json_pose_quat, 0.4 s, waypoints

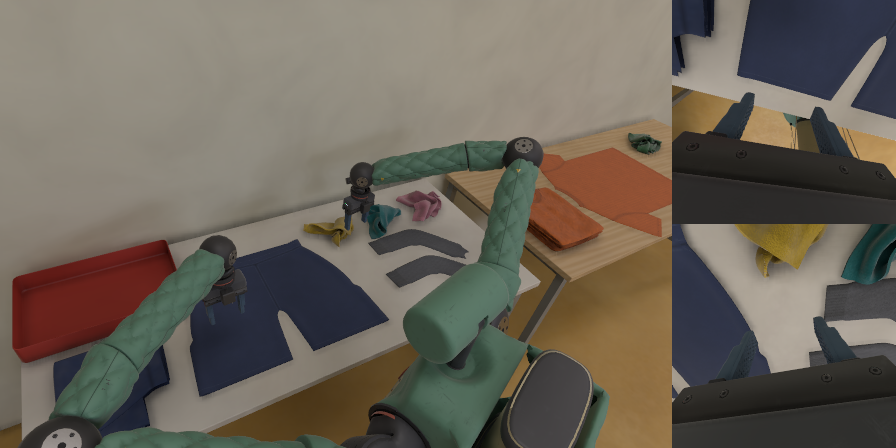R 636 -457 956, -1 0 -100, -21 -98 0, 70. L 608 161 1025, -8 3 -100, -33 -95 0, 70. Base. Camera -24 602 1990, 44 -62 -65, -77 -63 9
{"right": {"position": [0.636, -0.457, 0.956], "rotation": [0.000, 0.994, -0.107, -0.003], "gripper": 0.070}, "left": {"position": [0.608, 0.161, 1.025], "rotation": [0.009, -0.985, 0.165, 0.043], "gripper": 0.070}, "base": [0.000, 0.000, 0.000]}

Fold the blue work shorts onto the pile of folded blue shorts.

{"right": {"position": [0.676, -0.429, 0.953], "rotation": [-0.001, 0.990, -0.139, -0.001], "gripper": 0.064}, "left": {"position": [0.550, 0.053, 0.997], "rotation": [0.004, -0.985, 0.172, 0.028], "gripper": 0.064}}
